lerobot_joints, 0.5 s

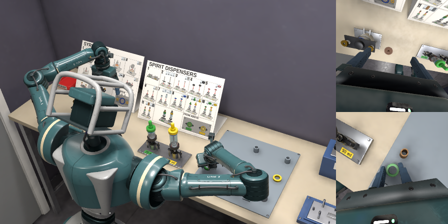R joints 106 69 -125 127 -108 43 22, 421 -216 925, 37 33 -87, 67 -74 0, 35. L joints 122 57 -107 91 -73 99 -147, 467 333 1121, 0 0 -100, 0 -100 0, 110. Torso joints 407. Base. Camera -631 -781 2175, 64 45 -62, 53 -85 -7
{"right_j1.pos": 106.1, "right_j2.pos": 68.8, "right_j3.pos": -124.6, "right_j4.pos": 126.7, "right_j5.pos": -108.3, "right_j6.pos": 42.7, "right_j7.pos": 21.5, "right_grip.pos": 32, "left_j1.pos": 122.0, "left_j2.pos": 57.1, "left_j3.pos": -107.5, "left_j4.pos": 91.5, "left_j5.pos": -72.8, "left_j6.pos": 99.3, "left_j7.pos": -146.7, "left_grip.pos": 100, "t1.pos": 406.8, "forward.pos": 0.0, "left.pos": 0.0, "turn_left.pos": 0.0}

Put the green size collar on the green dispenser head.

{"right_j1.pos": 115.8, "right_j2.pos": 64.6, "right_j3.pos": -113.7, "right_j4.pos": 135.4, "right_j5.pos": -100.2, "right_j6.pos": 57.5, "right_j7.pos": 37.3, "right_grip.pos": 28, "left_j1.pos": 122.0, "left_j2.pos": 57.1, "left_j3.pos": -107.5, "left_j4.pos": 91.5, "left_j5.pos": -72.8, "left_j6.pos": 99.3, "left_j7.pos": -146.7, "left_grip.pos": 100, "t1.pos": 406.9, "forward.pos": 0.0, "left.pos": 0.0, "turn_left.pos": 0.0}
